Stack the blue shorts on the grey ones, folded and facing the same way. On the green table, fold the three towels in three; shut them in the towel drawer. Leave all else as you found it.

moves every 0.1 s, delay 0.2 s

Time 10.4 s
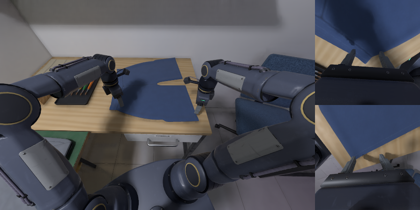C552 R552624343500600500527500596072e569535273 L444625354500600500556500417072e423546281 E483552

R494502490500487500496 L490501501500516500496
R494502491500487500500 L490501501501517500500
R494502491500488500497 L490501500501517500497
R494502490500488500500 L490501500500516500500
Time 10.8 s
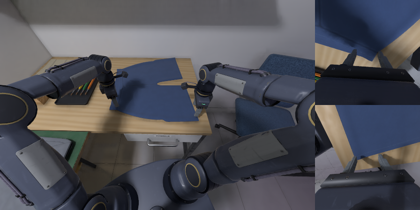C552 R549625339500600500508500600065e570535271 L440626354500600500534500406065e419547281 E483552

R494501492501488500500 L491501500500515500500
R496501495500492500500 L494501500500510500500
hold
hold
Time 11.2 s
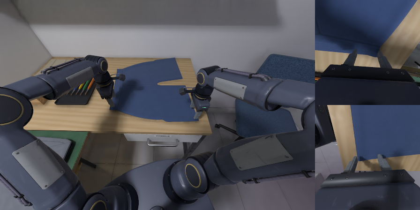C552 R547626336500600500492500600062e570535269 L436626355500600500513500401062e416548281 E483552

hold
hold
R500499499
R500499498 L500498499
R500498498 L500498498
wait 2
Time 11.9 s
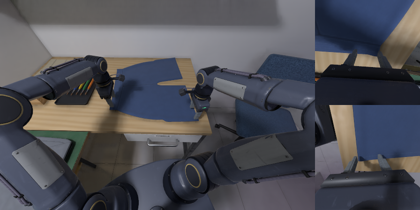C552 R546626336500600500489500599062e570535269 L435626355500600500510500401062e416548281 E483552

hold
R500510494500500500496 L502510494500500500496
R500519490 L503519489
R500517491 L502517491
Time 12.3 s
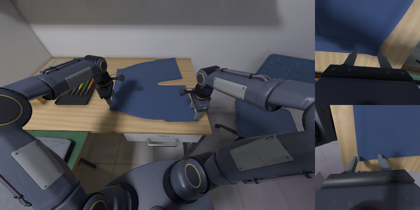C552 R546626336500600500489500599062e570535269 L436626355500600500510500401062e416548281 E483552

R500509496 L500509496500500500506
R500505499 L500506498500500500500
R500505499 L500505499
R500505499 L499504499
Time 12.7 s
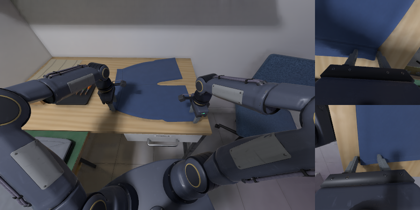C552 R547633333500600500489500599058e570535269 L436633352500600500510500400058e415548281 E483552

R500504499 L499505499
R500504499500500500500
L500505499
hold
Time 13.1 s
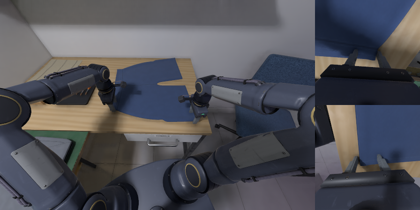C552 R547634334500600501489499599058e570535271 L436634352500600501510501401058e415548281 E483552

hold
R500503499 L500504499
R500502499499500500494 L500503499499500500494
hold
L500503499499500500493
R500502499498500500504 L500503499499500500504
hold
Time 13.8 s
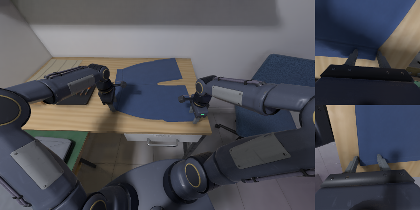C552 R547634334500600501490499599058e570535270 L436634352500600501510501401058e415548281 E483552

R500502498499500500500
hold
hold
hold
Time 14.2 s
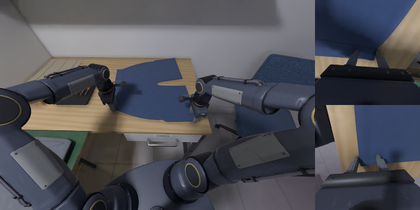C552 R547634334500600501490499599052e570535270 L436634352500600501510501401052e415548281 E483552

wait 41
R500502498499500500493 L499503498499500500493
hold
hold
hold
R500502498499500500493 L500503498499500500493
hold
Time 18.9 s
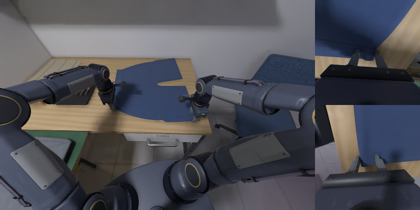C552 R546634334500600501490499599045e570535270 L436634352500600501510501401045e415548281 E483552

hold
hold
R500502497499500499494 L499503498499500500494
hold
R501502498499500500497 L499503497499500500497
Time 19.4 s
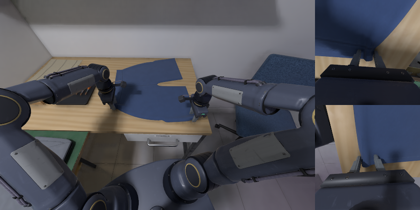C552 R546634334499600501490499599038e570535270 L436634352500600501510501401039e415548281 E483552

R501502498
R501502498499500500496 L499503498499500500496
hold
R500502498499500499497 L499503498499500500497
